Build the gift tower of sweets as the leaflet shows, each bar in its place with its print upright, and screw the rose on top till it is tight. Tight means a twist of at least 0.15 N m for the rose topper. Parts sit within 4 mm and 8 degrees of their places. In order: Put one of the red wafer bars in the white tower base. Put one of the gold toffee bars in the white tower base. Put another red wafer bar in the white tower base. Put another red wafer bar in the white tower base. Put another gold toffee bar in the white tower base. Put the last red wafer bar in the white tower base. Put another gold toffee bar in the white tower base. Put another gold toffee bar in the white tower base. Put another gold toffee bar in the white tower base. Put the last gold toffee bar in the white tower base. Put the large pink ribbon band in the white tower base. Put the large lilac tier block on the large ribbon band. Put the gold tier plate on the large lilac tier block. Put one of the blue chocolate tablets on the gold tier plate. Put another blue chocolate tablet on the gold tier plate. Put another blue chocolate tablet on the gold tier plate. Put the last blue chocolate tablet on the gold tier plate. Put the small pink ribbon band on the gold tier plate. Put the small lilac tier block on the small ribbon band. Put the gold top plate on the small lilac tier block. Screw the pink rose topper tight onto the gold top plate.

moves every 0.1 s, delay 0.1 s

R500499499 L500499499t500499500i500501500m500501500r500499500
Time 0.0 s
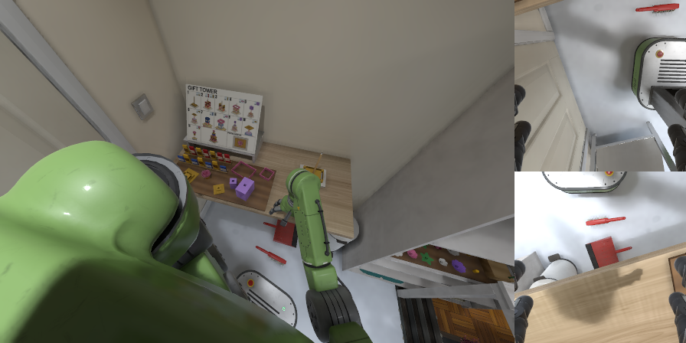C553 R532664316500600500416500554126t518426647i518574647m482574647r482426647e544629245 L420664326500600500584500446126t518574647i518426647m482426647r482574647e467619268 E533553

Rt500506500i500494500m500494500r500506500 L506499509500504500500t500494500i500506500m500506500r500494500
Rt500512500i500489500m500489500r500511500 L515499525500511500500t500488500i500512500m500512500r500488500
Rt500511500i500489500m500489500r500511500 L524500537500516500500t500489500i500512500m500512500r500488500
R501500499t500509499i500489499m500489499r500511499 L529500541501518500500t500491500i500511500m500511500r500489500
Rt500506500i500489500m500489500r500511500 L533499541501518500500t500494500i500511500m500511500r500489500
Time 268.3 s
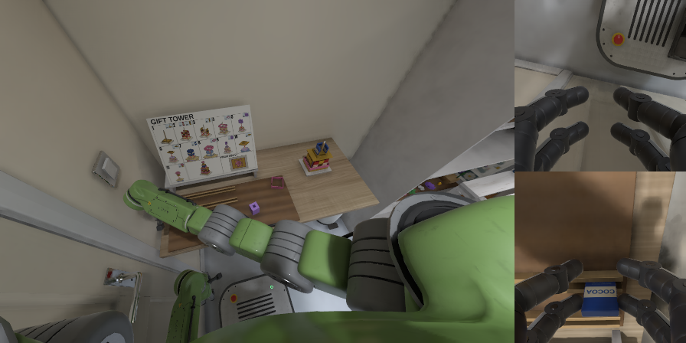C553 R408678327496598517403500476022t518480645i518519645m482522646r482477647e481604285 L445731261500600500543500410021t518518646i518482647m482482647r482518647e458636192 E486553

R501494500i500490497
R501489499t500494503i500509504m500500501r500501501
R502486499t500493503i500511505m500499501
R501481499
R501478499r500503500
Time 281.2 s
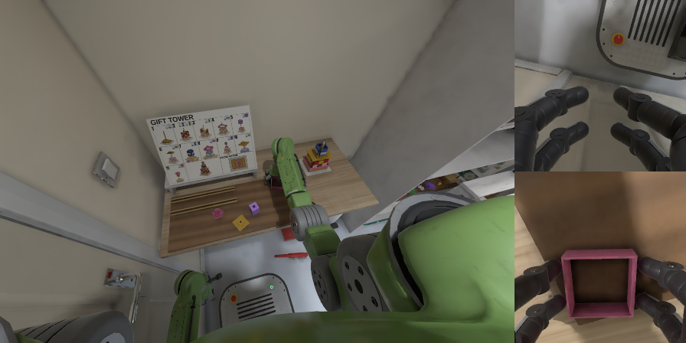C553 R525685373500600500400500508064t518460647i518541647m482540646r482460646e538623297 L444731261500600500543500410021t518518646i518482647m482482647r482518647e457636192 E486553

Rt500505500i500495500m500495500r500505500
Rt500501500i500495500m500500501r500505500
Rt500503499i500495499m500495499
Rt500508498i500488498m500488498r500511498
Rt500513497i500482496m500481496r500517496
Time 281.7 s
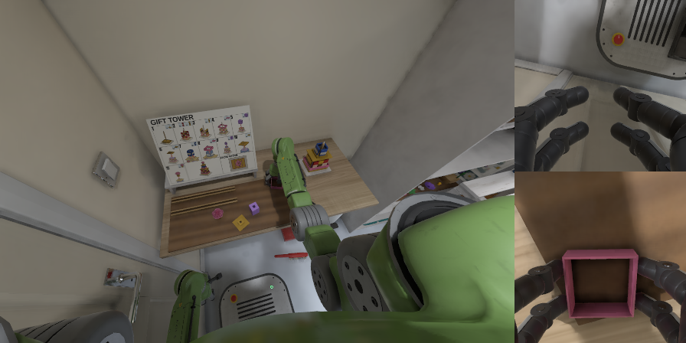C553 R525685373500600500400500508057t518464647i518537647m482537647r482463647e538623297 L444731261500600500543500410021t518518646i518482647m482482647r482518647e457636192 E486553

R501498499r500518497
R501495499t500512498r500517497
R500491499
R500487499
R500482499
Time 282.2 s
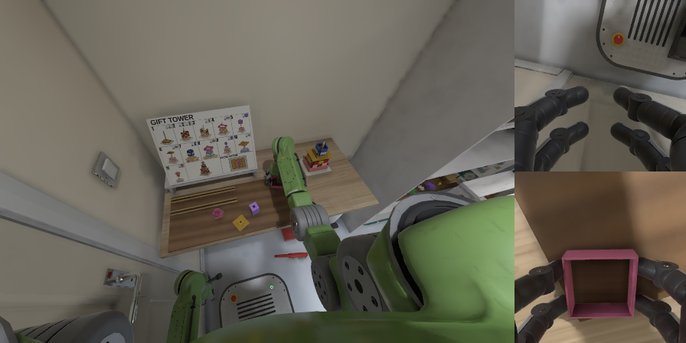C553 R526682373500600500400500508055t518465646i518536646m482536646r482464646e538622297 L444731261500600500543500410021t518518646i518482647m482482647r482518647e457636192 E486553

R500478499
R500480499
R500487499
R500494499
hold
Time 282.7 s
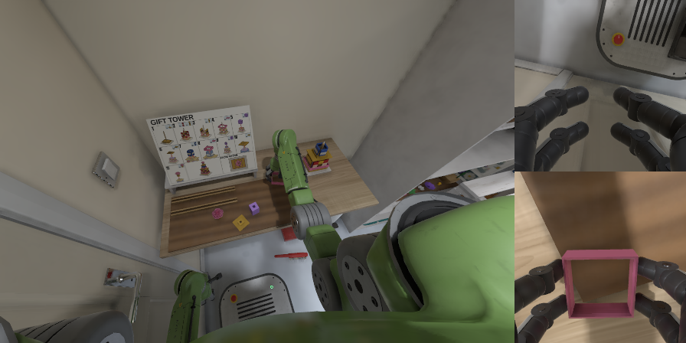C553 R526674373500600500400500508055t518465646i518536646m482536646r482464646e538620297 L444731261500600500543500410021t518518646i518482647m482482647r482518647e457636192 E486553

hold
R509490506
R519478513
R527469519
R532466522
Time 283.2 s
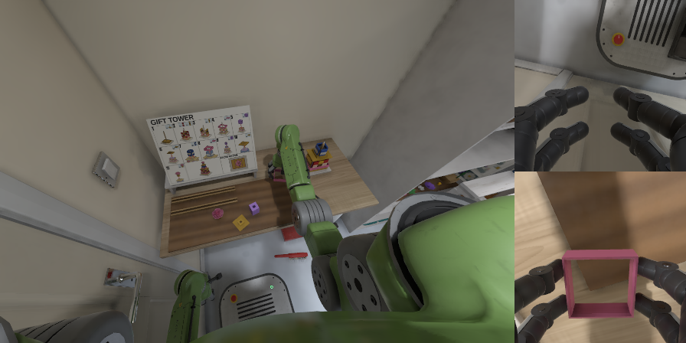C553 R531668377500600500400500508055t518465646i518536646m482536646r482464646e541615303 L444731261500600500543500410021t518518646i518482647m482482647r482518647e457636192 E486553

R535463523500496500500
R535461522500492500500
R535461520500490500500
R535462519500490500500
R537463519500489499500
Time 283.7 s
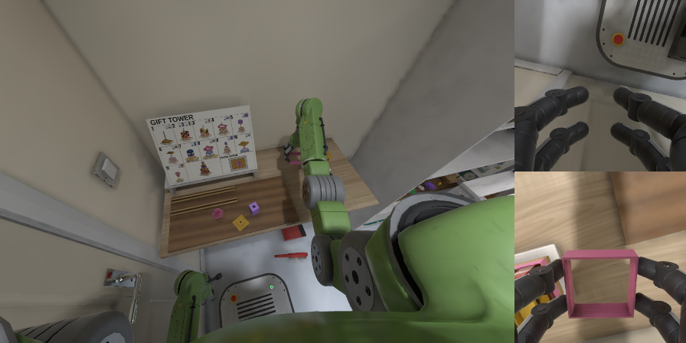C553 R547650388499600500400499498055t518465646i518536646m482536646r482464646e546602313 L444731261500600500543500410021t518518646i518482647m482482647r482518647e457636192 E486553

R539465519501489499500
R542471519501490500500e521466520 Le500501500
R545479519501491500500
R546492520501493499500
R541505519501496499500
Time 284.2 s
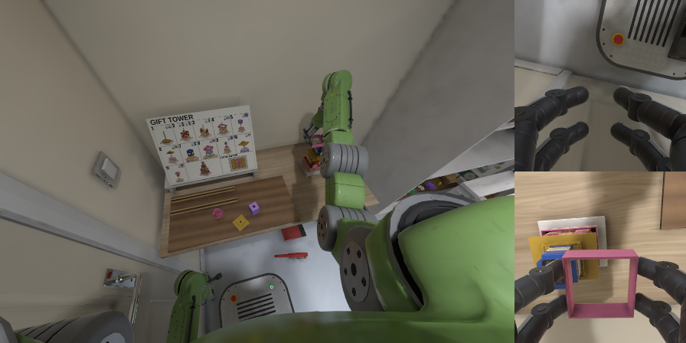C553 R572633400500600500403499477055t518465646i518536646m482536646r482464646e560582327 L444731261500600500543500410021t518518646i518482647m482482647r482518647e457636192 E486553

R524517511e513505512 Le499500500
R508524503e504518503
R499524499e500519499 L499500499e500502499
R498517498e499513499 Le500499501
R498508498e500507500
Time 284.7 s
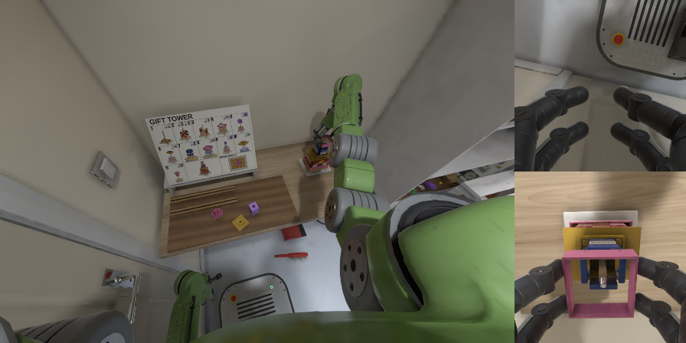C553 R581642405500600500403500475055t518465646i518536646m482536646r482464646e563585330 L444730260500600500543500410021t518518646i518482647m482482647r482518647e457635191 E486553

Re500503500
hold
hold
hold
hold
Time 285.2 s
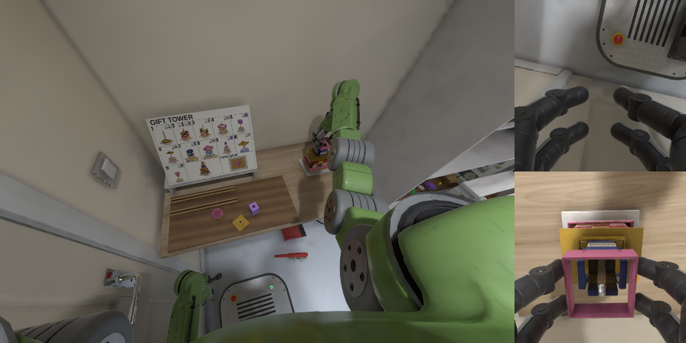C553 R581644405500600500403500475055t518465646i518536646m482536646r482464646e563587330 L444731261500600500543500410021t518518646i518482647m482482647r482518647e457636192 E486553

hold
R498498498
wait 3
R500502499500500501500
R500505499
R500506498
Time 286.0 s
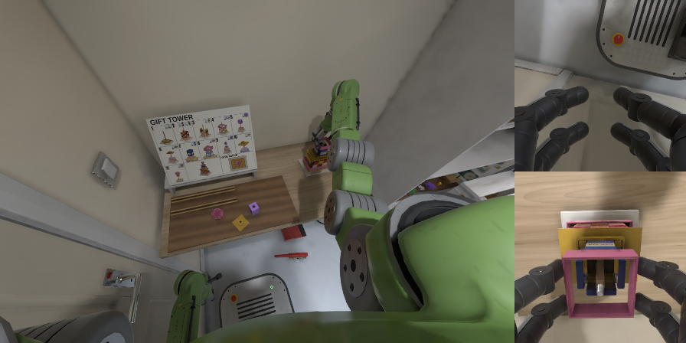C553 R581645405499600500403499475055t518465646i518536646m482536646r482464646e563587330 L444731261500600500543500410021t518518646i518482647m482482647r482518647e457636192 E486553

R499506498501500500500
R499505498
hold
R499499499
hold
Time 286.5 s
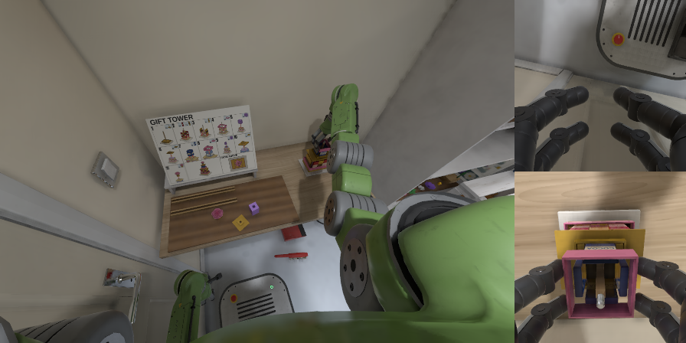C553 R581648405499600501403499475055t518465646i518536646m482536646r482464646e563589329 L444731261500600500543500410021t518518646i518482647m482482647r482518647e457636192 E486553

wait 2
R500504499
R500510498
R500514498500500500500
R499515499
R499512499500500500500
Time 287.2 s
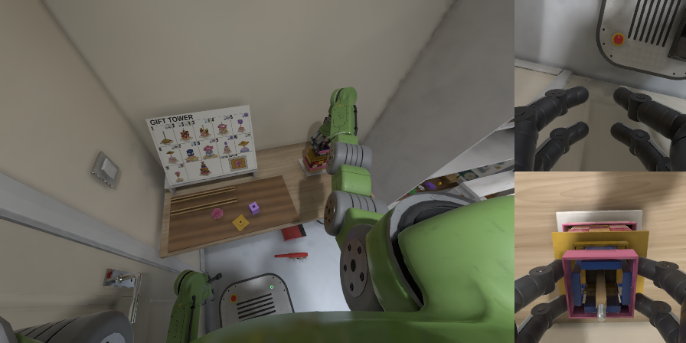C553 R581653405499600500403499475055t518465646i518536646m482536646r482464646e563591329 L444731261500600500543500410021t518518646i518482647m482482647r482518647e457636192 E486553

R499509498
hold
hold
R499499499
hold
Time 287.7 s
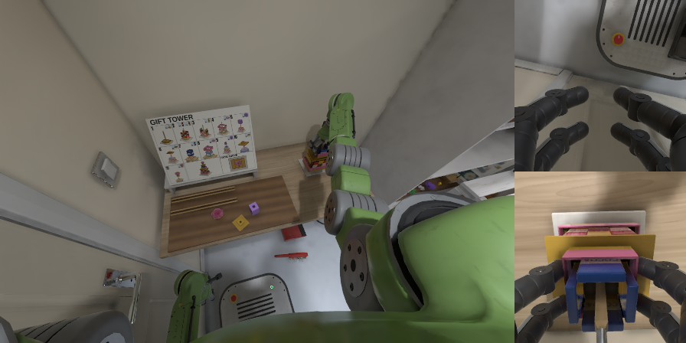C553 R581657405499600500403499475055t518465646i518536646m482536646r482464646e563592329 L444731261500600500543500410021t518518646i518482647m482482647r482518647e457636192 E486553

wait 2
Rt500508499i500487498m500487498r500513498
Rt500503500i500496500m500495500r500504500
Rt500499500i500501500m500501500r500499500
Rt500499500i500501500m500501500r500499500
Rt500498500i500502500m500502500r500498500
Rt500498500i500502500m500502500r500498500
Rt500495500i500505500m500505500r500495500
Rt500495500i500504500
hold
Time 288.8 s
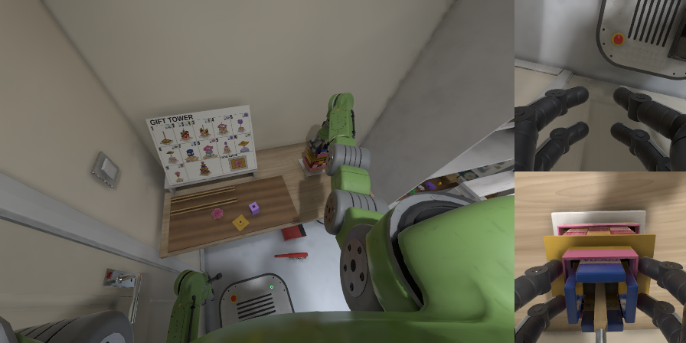C553 R581657405499600500403499475067t518459646i518542647m482542646r482459647e563592329 L444731261500600500543500410021t518518646i518482647m482482647r482518647e457636192 E486553

hold
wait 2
R500496499
R500483499
R499468498
R494457494500499500500
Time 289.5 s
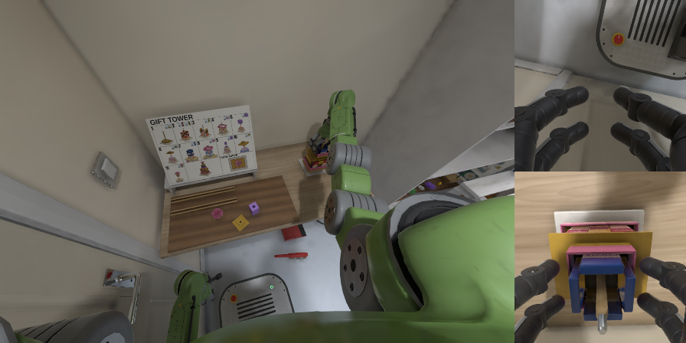C553 R581650405499600501403499475069t518457646i518543647m482543646r482458647e563590329 L444731260500600500543500410021t518518646i518482647m482482647r482518647e457636192 E486553

R488452489
R476458479499498500500
R463470470499496500500
R455483464499496500500
R451493461498496500500
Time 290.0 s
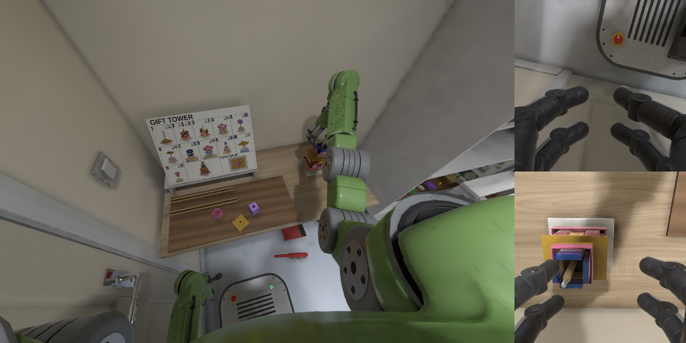C553 R567632393499600502404500471069t518457646i518543647m482543646r482458646e555589318 L444731261500600500543500410021t518518646i518482647m482482647r482518647e457636192 E486553

R450501460498495500500e476505464 Le501500501
R451507460498495500500e478506464
R452511460498495501500e480511465
R452514461498495501500e482515465
R453517462498495500500e484520468 Le500501500
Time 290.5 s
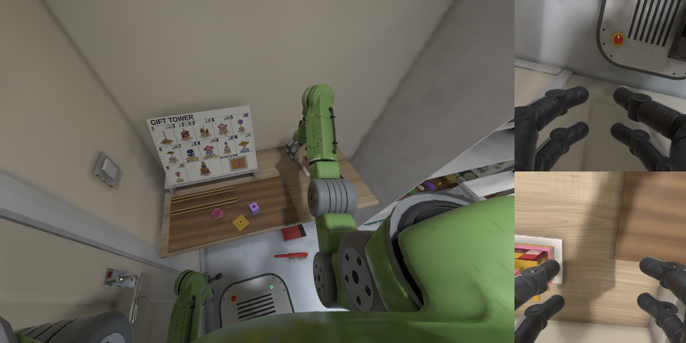C553 R541635372500600501407500462069t518457646i518543647m482543646r482458646e544596298 L444731261500600500543500410021t518518646i518482647m482482647r482518647e457636192 E486553

R453519462498495500500e485524471 Le500500501
R453520461499495500500e488524471 Le500499500
R454522461499495501500
R455523461499496501500
R456525462499496500500
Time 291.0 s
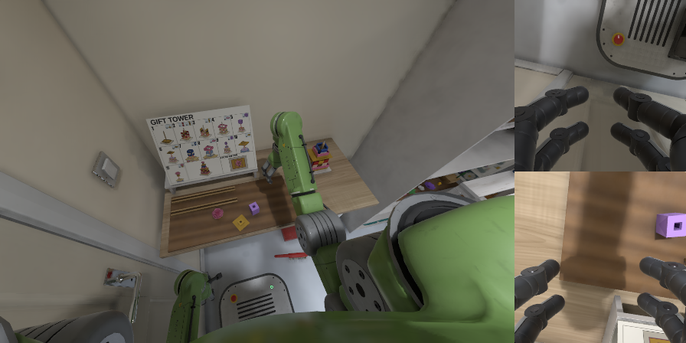C553 R517646352500600501411500455069t518457646i518543647m482543646r482458646e538609282 L444731261500600500543500410021t518518646i518482647m482482647r482518647e457636192 E486553

R457525463499496500500
R460525465499497501500
R467521471499498501500e498513485
R476518478499498501500
R487516487
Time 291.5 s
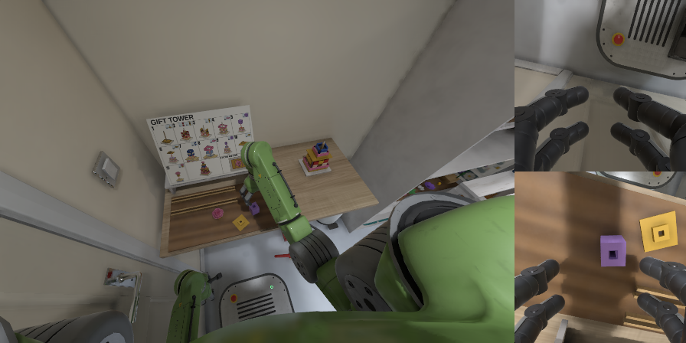C553 R499657337500600501413501450069t518457646i518543647m482543646r482458646e536617274 L444731261500600500543500410021t518518646i518482647m482482647r482518647e457636192 E486553

R496513495
R499508499
R501503500500500500500
hold
hold
hold
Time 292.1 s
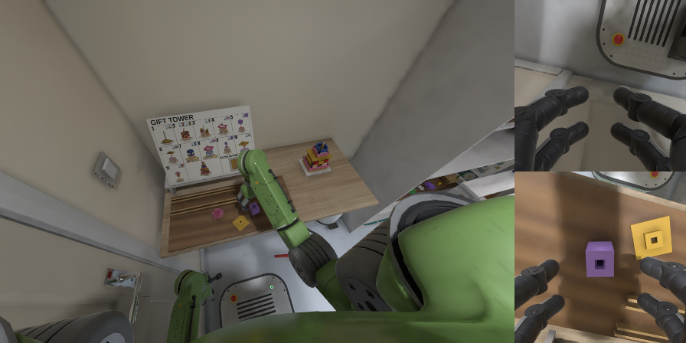C553 R496662335500600500413500450069t518457646i518543647m482543646r482458646e536620272 L444731261500600500543500410021t518518646i518482647m482482647r482518647e457636193 E486553

hold
R501500500
hold
R501500500
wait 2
R500509499500501500500t500503500i500497500m500497500r500503500
R500518499t500509500i500492500m500491500r500508500
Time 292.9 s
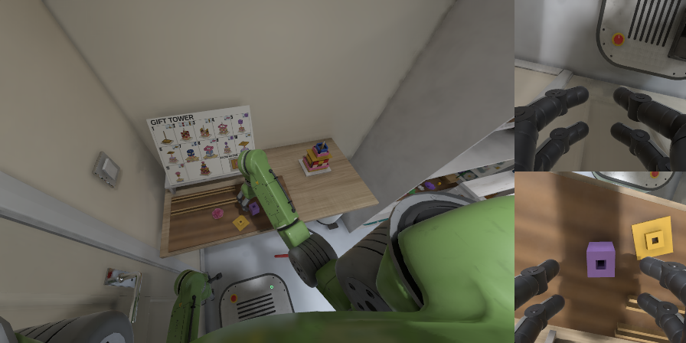C553 R497663335500600500413500450069t518457646i518543647m482543646r482458646e536620272 L444731261500600500543500410021t518518646i518482647m482482647r482518647e457636192 E486553

R500522500500501500500t500502500i500497500m500497500r500503500
R500521500t500506499i500491499m500491499r500509499
R500518499t500503500i500497500m500497500r500503500
R500514499t500505500i500495500m500495500r500505500
R500509499t500501500
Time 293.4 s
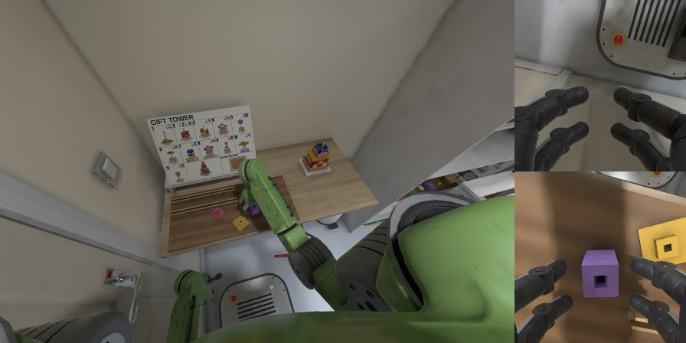C553 R496675335500600499413500451052t518466646i518534646m482534646r482466646e536627271 L444731261500600500543500410021t518518646i518482647m482482647r482518647e457636192 E486553

R501506500t500506500i500490499m500491499r500509499
Rt500501500i500498500m500499500r500502500
Rt500506500i500492499m500493499r500507499
Rt500499501i500504501m500503501r500497501
hold
Rt500502501i500498501m500499501r500501501
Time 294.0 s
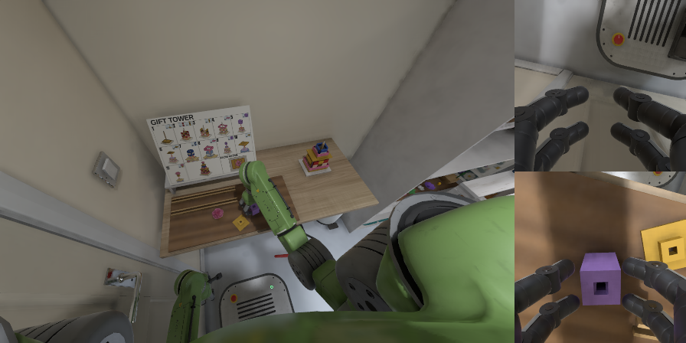C553 R496676335500600500413500451042t518470647i518528646m482529646r482471646e537627271 L444731261500600500543500410021t518518646i518482647m482482647r482518647e457636192 E486553

Rt500506500i500495500m500495500r500505500
R500500499
Rt500507500i500494500m500495500r500505500
Rt500506500i500494500m500495500r500505500
Rt500503500i500494500m500495500r500505500
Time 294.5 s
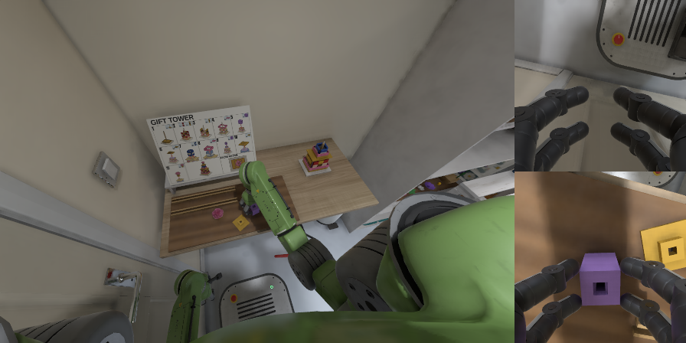C553 R496676335500600500413500451032t518476647i518525647m482525647r482475647e537627271 L444731261500600500543500410021t518518646i518482647m482482647r482518647e457636192 E486553

Rt500504498i500496498m500497499r500503499
Rt500508497i500489496m500491497r500509497
Rt500513496i500483494m500485495r500515495
Rt500514496i500481494m500483494r500517494
hold
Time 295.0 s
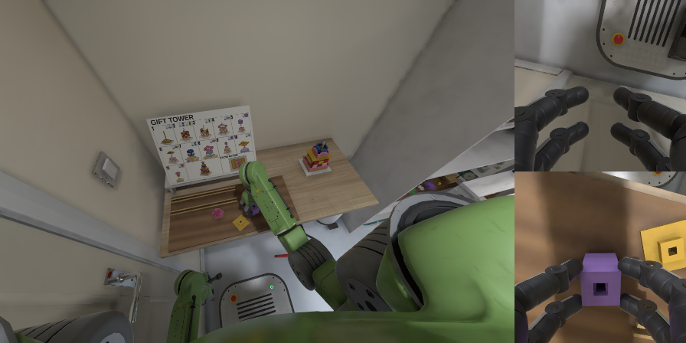C553 R496676335500600500413500451029t519479647i518523647m482523646r482477646e537627271 L444731261500600500543500410021t518518646i518482647m482482647r482518647e457636192 E486553

R501496500t500512496
R501493500
R500489499
R500486499
R500480500
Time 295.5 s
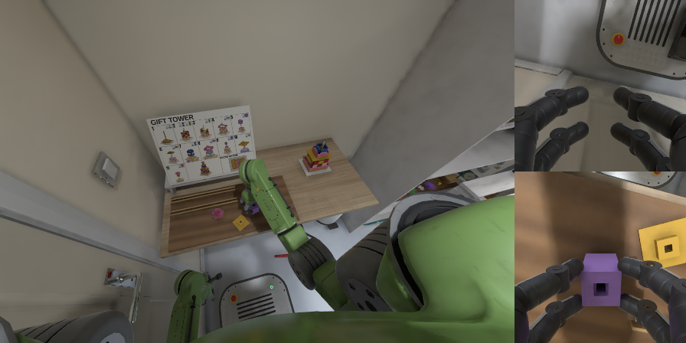C553 R496672335500600500413500451028t519479647i518523647m482523646r482478646e536626271 L444731261500600500543500410021t518518646i518482647m482482647r482518647e457636192 E486553

R500478499
R500484499
R501492499
R501497500
hold
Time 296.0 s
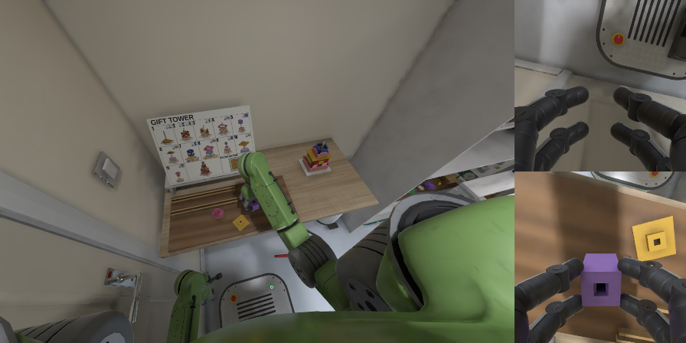C553 R497665335500600500413500451028t519479647i518523647m482523646r482478646e536622272 L444731261500600500543500410021t518518646i518482647m482482647r482518647e457636193 E486553

hold
hold
R510494507
R521487516
R530482524
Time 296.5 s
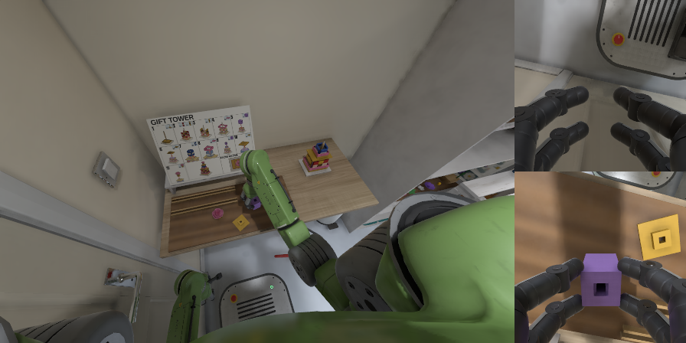C553 R501662338500600500413500451028t519479647i518523647m482523646r482478646e536621274 L444731261500600500543500410021t518518646i518482647m482482647r482518647e457636193 E486553

R535480528
R537478530500501500500
R538478530500502500500
R538478530501503499500
R537478530501503499500
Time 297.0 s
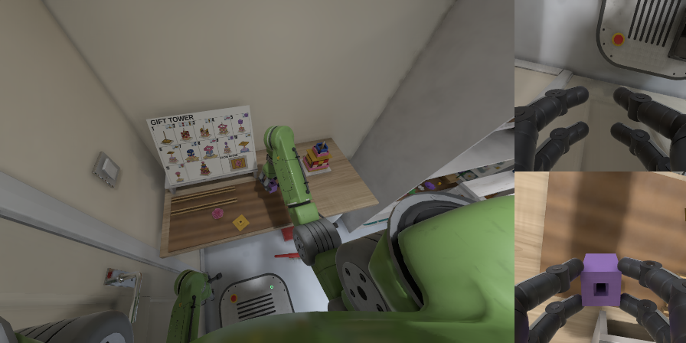C553 R520651355499600499412499453028t519479647i518523647m482523646r482478646e539612284 L444731261500600500543500410021t518518646i518482647m482482647r482518647e457636192 E486553

R538478530500504499500
R538479530500504499500
R538480530501504500500
R538480530501504500500
R538479531501505499500e513474527 Le500501500
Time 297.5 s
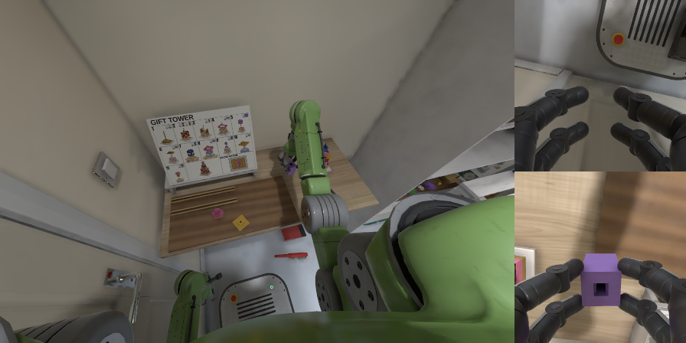C553 R541640372499600499408499460028t519479647i518523647m482523646r482478646e544601299 L444731261500600500543500410021t518518646i518482647m482482647r482518647e457636192 E486553

R538480531501505499500e514474529
R539481531501505499500e516479530
R539482530501504499500e517481531
R539483530501504500500e518480530
R539484531502504500500e520479530
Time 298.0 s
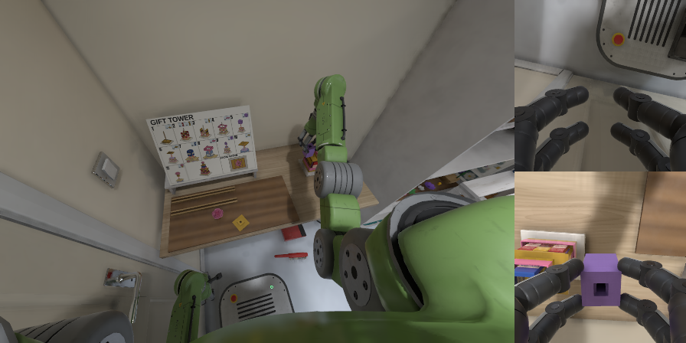C553 R562631389499600498405499468028t519479647i518523647m482523646r482478646e553588316 L444731261500600500543500410021t518518646i518482647m482482647r482518647e457636192 E486553

R538486531502504499500
R536488529501504499500
R530491524
R522495518502502500500
R513501511
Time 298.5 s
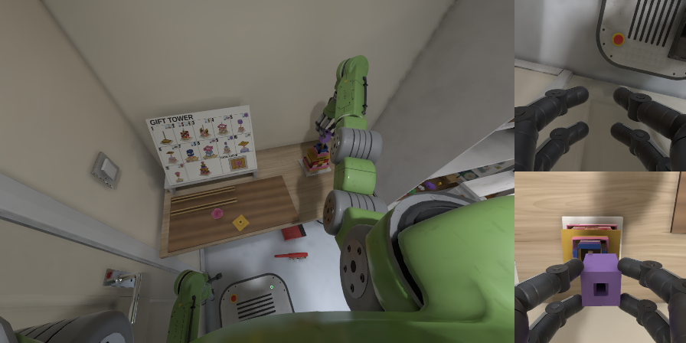C553 R580625403499600498404499473028t519479647i518523647m482523646r482478646e562576330 L444731260500600500543500410021t518518646i518482647m482482647r482518647e457636192 E486553

R504506504502501499500
R500505500
hold
hold
hold
